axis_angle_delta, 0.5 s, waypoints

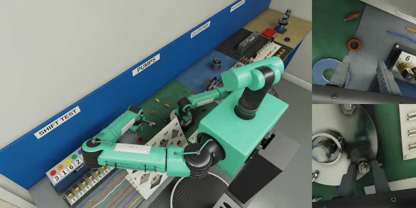R 414 -98 78, 0 0 -100, -100 1 0, 27. L 527 200 160, 0 1 -100, -22 98 1, 45. Base. Camera -68 572 1273, 48 -42 -77, -69 -73 -2

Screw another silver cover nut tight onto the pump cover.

right position: 0.0 0.0 0.0; rotation: 0.00 0.00 1.00 57.4; gripper: 2.7
left position: 0.0 0.0 0.0
base: 0.0 0.0 0.0
